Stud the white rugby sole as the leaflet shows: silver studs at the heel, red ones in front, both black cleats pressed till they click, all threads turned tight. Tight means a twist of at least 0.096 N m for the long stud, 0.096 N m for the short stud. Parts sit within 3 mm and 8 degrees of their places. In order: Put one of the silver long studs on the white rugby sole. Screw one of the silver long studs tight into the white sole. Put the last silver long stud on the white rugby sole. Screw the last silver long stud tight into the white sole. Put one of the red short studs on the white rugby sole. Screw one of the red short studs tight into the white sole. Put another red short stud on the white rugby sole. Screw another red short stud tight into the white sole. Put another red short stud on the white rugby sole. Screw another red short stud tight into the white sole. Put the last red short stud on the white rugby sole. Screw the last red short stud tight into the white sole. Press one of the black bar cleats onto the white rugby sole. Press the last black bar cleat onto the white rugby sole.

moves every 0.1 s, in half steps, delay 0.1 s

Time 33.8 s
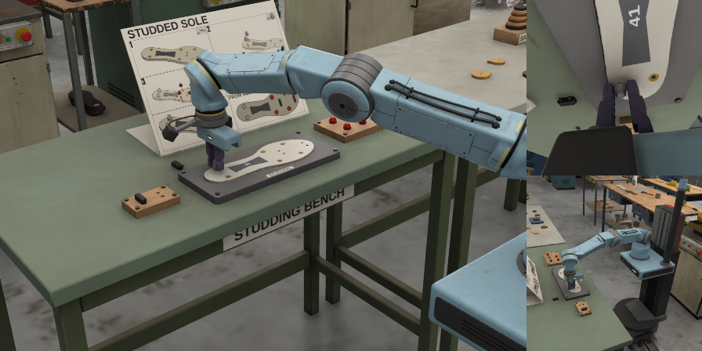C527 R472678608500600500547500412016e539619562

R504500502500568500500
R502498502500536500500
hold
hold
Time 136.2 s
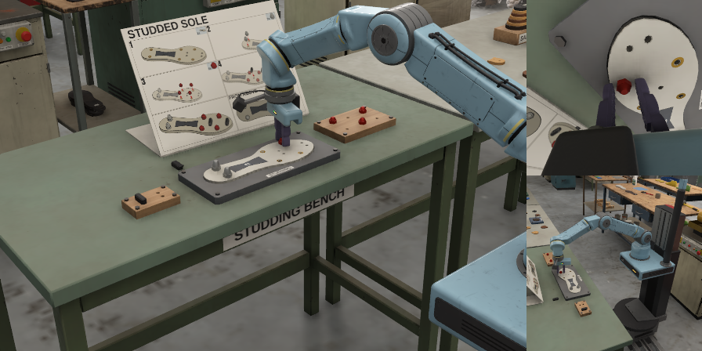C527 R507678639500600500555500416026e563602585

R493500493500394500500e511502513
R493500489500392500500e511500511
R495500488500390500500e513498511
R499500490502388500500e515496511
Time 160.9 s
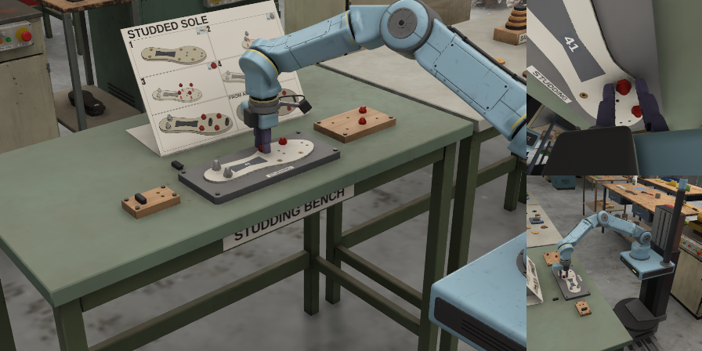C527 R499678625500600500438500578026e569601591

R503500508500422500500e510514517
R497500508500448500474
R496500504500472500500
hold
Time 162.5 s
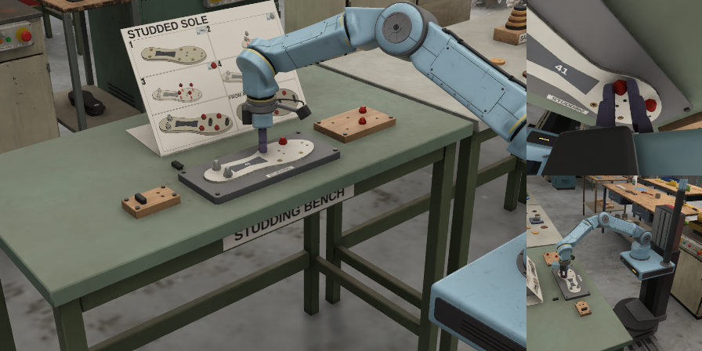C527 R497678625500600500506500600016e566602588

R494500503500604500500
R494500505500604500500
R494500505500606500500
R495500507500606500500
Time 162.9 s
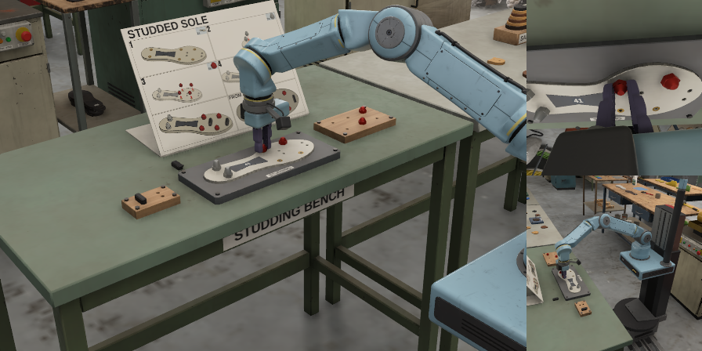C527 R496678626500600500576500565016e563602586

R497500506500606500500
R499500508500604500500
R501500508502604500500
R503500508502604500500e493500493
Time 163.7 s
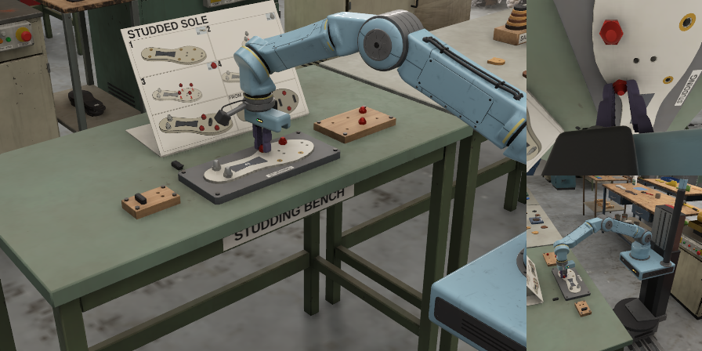C527 R496678629500600500554500416016e557603580

R506500503500590502500
R504500502500568502500
R502500502500534500500
R500500500500510500500
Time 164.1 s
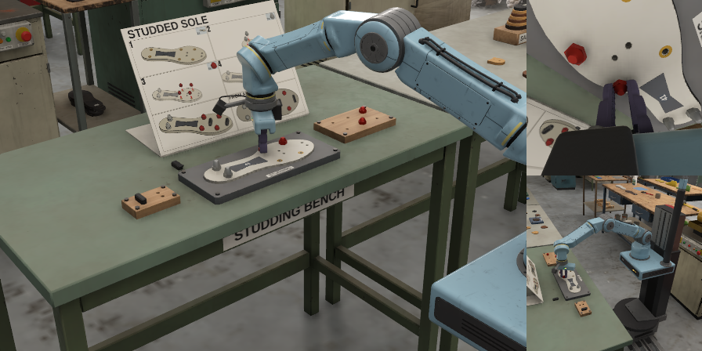C527 R497678629500600499507499400016e555602577

hold
hold
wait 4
R498500500500500500510
hold
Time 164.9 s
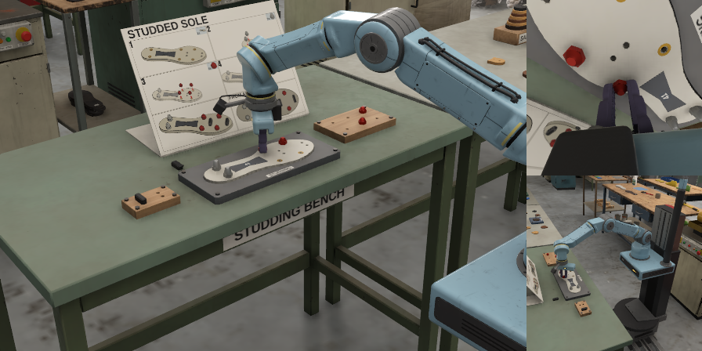C527 R497678629500600500506500400016e555602577

R500500500
hold
R500500500500492500500
R496500504500474500500
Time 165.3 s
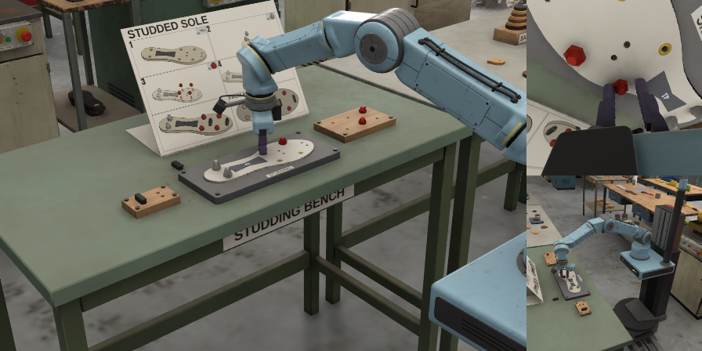C527 R497678629500600500508500400026e555602577

R495500507500450500500
R492500503500422500500
R492500497500402500500
R491500493500396500500
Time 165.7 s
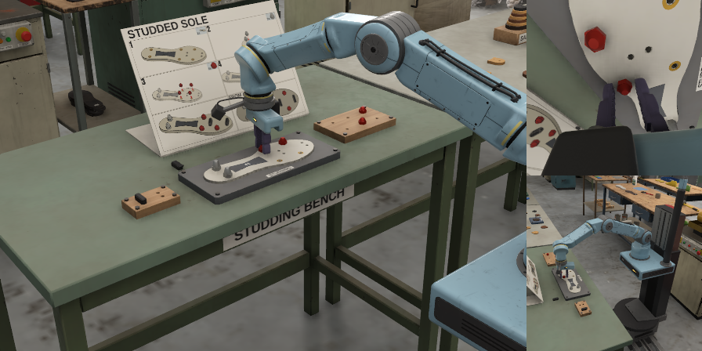C527 R495678630500600500559500420026e556604580

R493500491500394500500
R495500490500394500500e511500513
R495500488500394500500e514500515
R499500490500392500500
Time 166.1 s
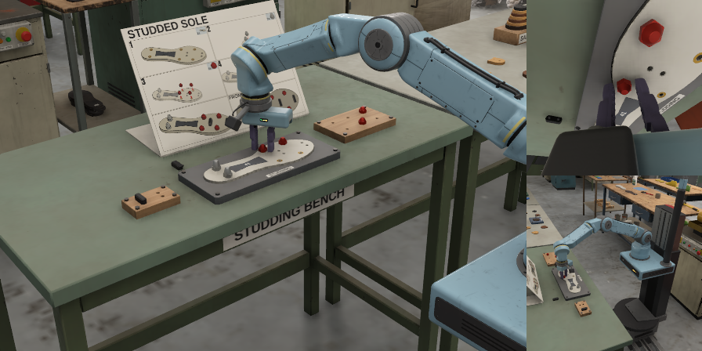C527 R494678628500600500598500478026e558604582

R501500488500390500500
R505500489500390500500
R505500489500392500500
R507500491500396500500
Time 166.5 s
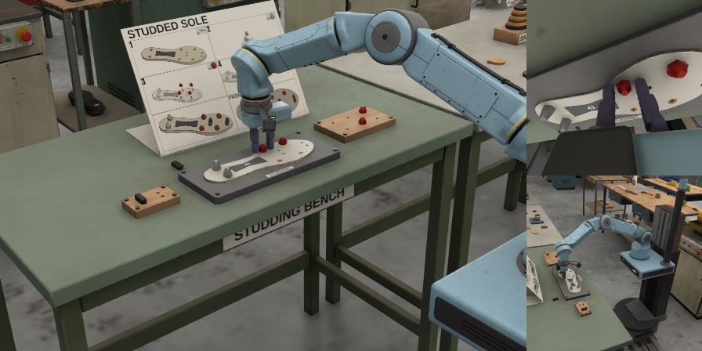C527 R495678625500600500576500565026e561603585

R509500493500394500500
R512500495500394500500
R512500499500396500500
R510500501500394500500e522502520
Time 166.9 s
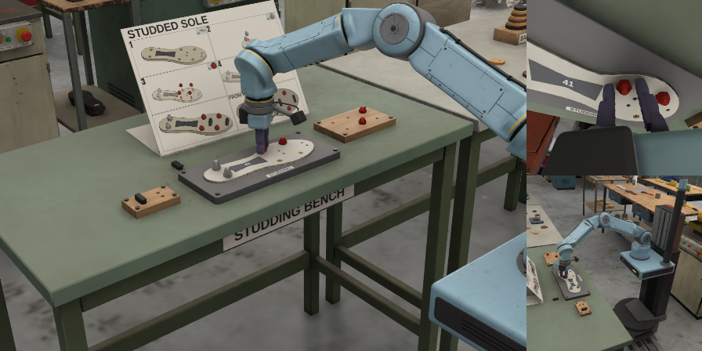C527 R497678624500600500515500599026e564602587

R510500503500398500500
R510502503500400500500
R509500505500398500500
R507500507500408500500
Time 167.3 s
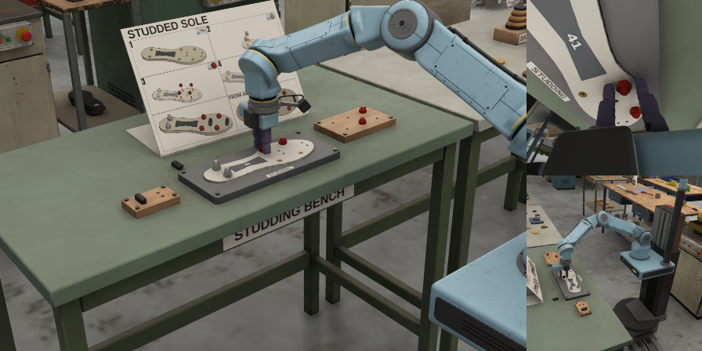C527 R499678625500600500433500574026e569602591

R501500508500430500500
R497500506500454500474
R497500506500480500500
hold
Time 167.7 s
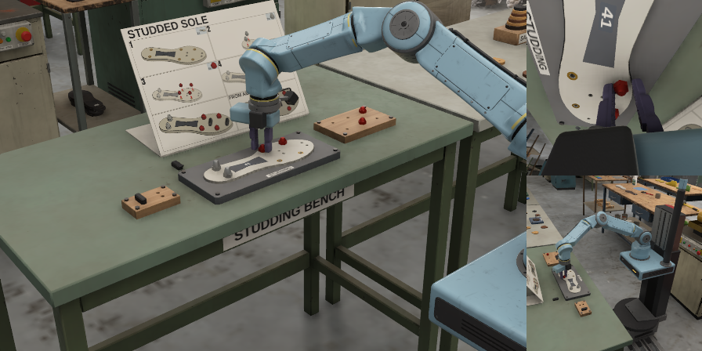C527 R499678626500600500411500545018e569603592

R500500500500500500500
hold
hold
R500500500500514500500
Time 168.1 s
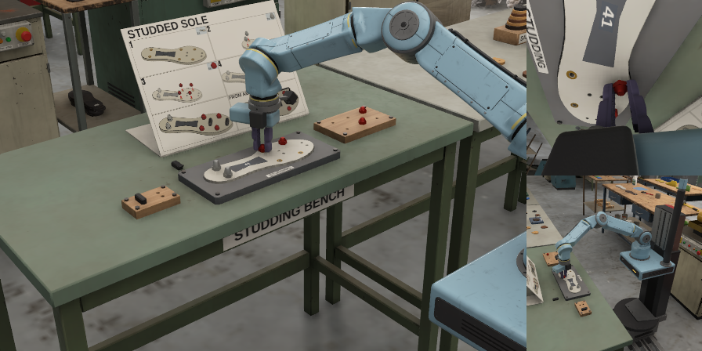C527 R499678626500600500410500544016e569604592

R498500496500550500500
R496500496500582500500e497498494
R494500497500596500500
R494500497500598502500
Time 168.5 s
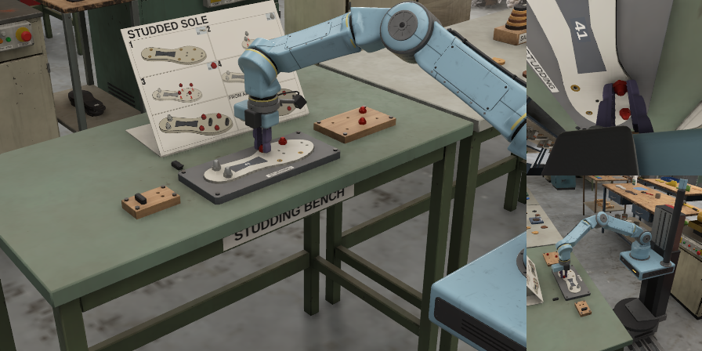C527 R498678625500600500445500584016e568603591

R494500497500602502500
R494500499500604500500
R492500501500606500500
R492500501500606500500
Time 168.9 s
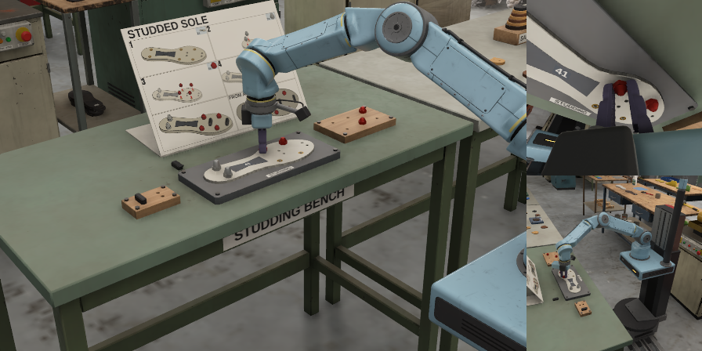C527 R497678625500600500512500599016e566602589

R492500503500604500500
R492500505500604500500
R494500505500604500500
R497500506500606500500e489504491
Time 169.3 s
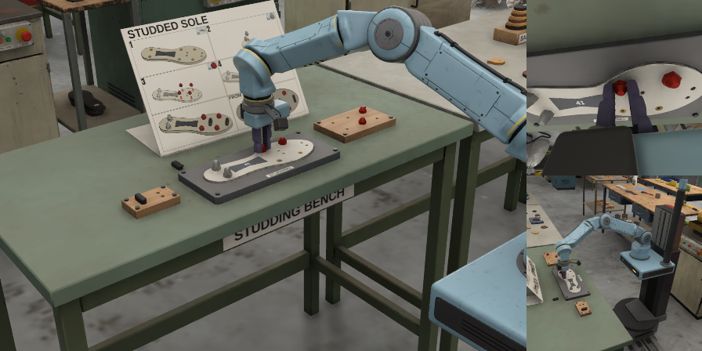C527 R496678626500600500585500552016e561603584

R499500506500606500500
R499500508500606500500
R501500508500604500500
R503500508500604500500
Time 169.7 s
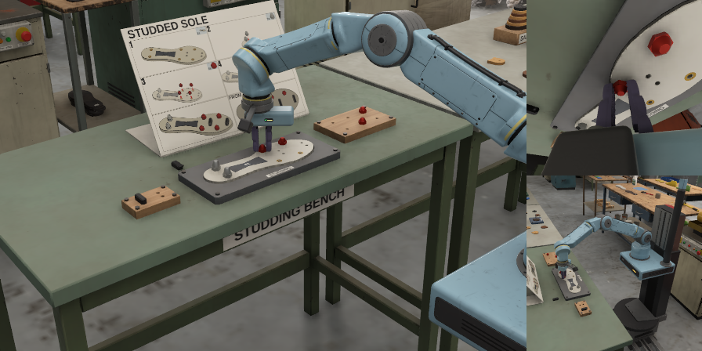C527 R495678628500600500597500475016e559603582

R503500506500606500500
R505500506500606500500
R507500505500606500500e495496490
R506500503500598500500
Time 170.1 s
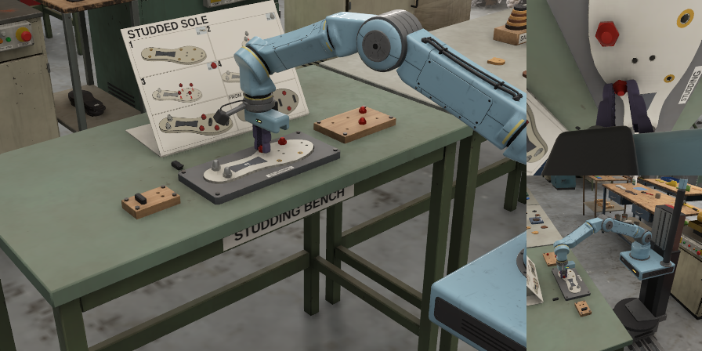C527 R496678629500600500548500413016e556603579

R506500501500586500500
R504500502500558500500
R502500500500526500500
R500500500
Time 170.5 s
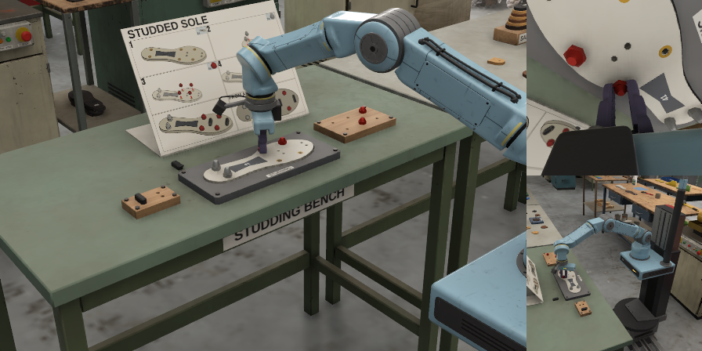C527 R497678629500600500507500400016e555602578

hold
R500500500500498500510
hold
hold
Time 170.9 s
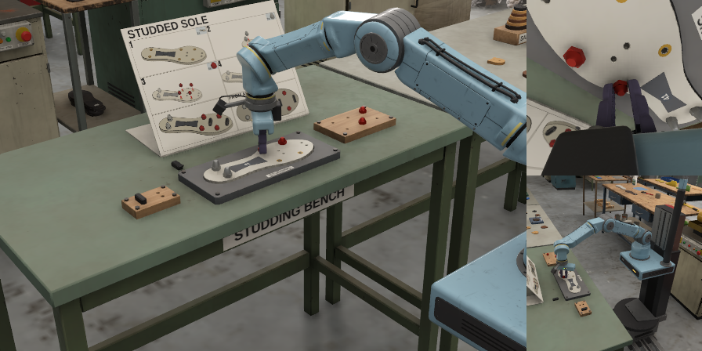C527 R497678629500600500506500400026e555602577

hold
R500500500
R498500502500488500500
R497500506500470500500
R492500505500442500500
